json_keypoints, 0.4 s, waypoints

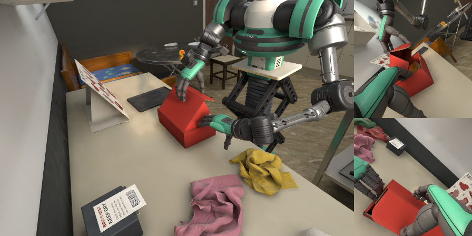R 451 9 968, -4 0 -100, 100 -5 -4, 83, tips 15 -2 125, 21 96 125, 4 96 126, -12 97 121, -27 96 107. L 461 163 858, 2 -44 -90, -1 90 -44, 96, tips 15 12 123, 21 -108 123, 4 -110 124, -13 -107 122, -28 -105 102. Base. Camera 857 562 1298, -42 -73 -54, -84 54 -8
{"right": {"points": [455.1, 9.0, 1088.1, 399.3, 11.6, 970.0, 502.1, 6.5, 966.3], "thumb": [14.6, -1.9, 125.1], "index": [21.0, 96.2, 125.4], "middle": [4.3, 96.1, 125.6], "ring": [-12.2, 97.0, 121.4], "little": [-27.3, 95.7, 106.7]}, "left": {"points": [458.9, 215.2, 966.1, 460.6, 214.6, 832.8, 461.6, 110.4, 883.7], "thumb": [15.1, 12.1, 123.0], "index": [21.0, -108.3, 123.2], "middle": [3.8, -109.6, 124.4], "ring": [-12.9, -106.9, 121.9], "little": [-28.4, -104.5, 102.1]}, "base": [0.0, 0.0, 0.000]}

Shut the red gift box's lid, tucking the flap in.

{"right": {"points": [456.6, 9.0, 1084.7, 402.8, 11.6, 965.7, 505.6, 6.5, 963.7], "thumb": [15.6, -1.9, 123.9], "middle": [4.3, 96.3, 125.6], "ring": [-12.2, 96.7, 121.4], "little": [-27.8, 97.9, 106.2]}, "left": {"points": [459.3, 210.9, 960.2, 459.9, 211.6, 828.2, 460.9, 111.4, 873.5], "thumb": [15.1, 12.4, 123.0], "index": [20.9, -104.1, 124.3], "middle": [4.8, -101.4, 126.4], "ring": [-12.9, -106.9, 122.0], "little": [-28.3, -104.2, 102.6]}}
